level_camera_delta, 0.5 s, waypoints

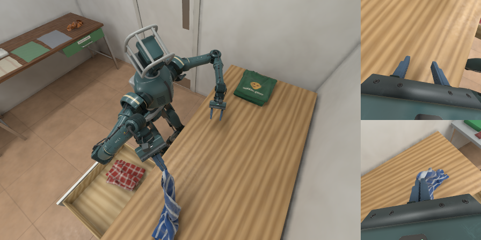R -94 647 222, 43 71 -56, -80 1 -60, 2. L 218 955 679, -12 78 -62, -95 9 30, 55. Base. Camera 1902, -3 82 57, 100 4 0

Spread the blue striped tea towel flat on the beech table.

R554430547488488492498 L508493506483496506500 B500500500
